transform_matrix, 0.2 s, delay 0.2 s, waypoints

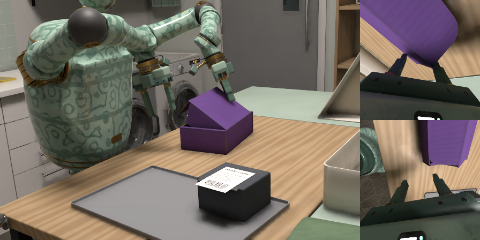R 381 -57 130, 27 0 -96, 96 13 26, 64. L 510 177 117, 42 -11 -90, -40 87 -29, 66. Base. Camera 1077 -1191 459, -47 84 -26, 88 47 -6
right matrix: -0.128 0.955 0.267 0.381 0.991 0.132 0.001 -0.057 -0.034 0.265 -0.964 0.130; gripper: 0.064
left matrix: -0.813 -0.402 0.420 0.510 -0.486 0.867 -0.110 0.177 -0.320 -0.294 -0.901 0.117; gripper: 0.066
base: 0.000 0.000 0.000

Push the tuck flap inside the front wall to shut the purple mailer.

right matrix: -0.001 0.983 0.183 0.365 1.000 0.002 -0.002 0.013 -0.003 0.183 -0.983 0.125
left matrix: -0.814 -0.404 0.416 0.510 -0.486 0.868 -0.107 0.178 -0.318 -0.289 -0.903 0.115
